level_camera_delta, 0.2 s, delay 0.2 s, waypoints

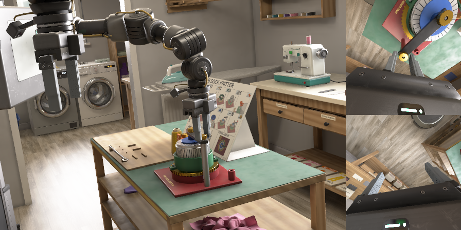R -214 131 820, 0 100 0, 8 0 100, 110. L 55 373 1343, 0 100 1, 68 -1 73, 32. Base. Camera 557, -2 22 98, 99 10 0

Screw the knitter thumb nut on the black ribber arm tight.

R500500500 L500500500500474500468 B500500499
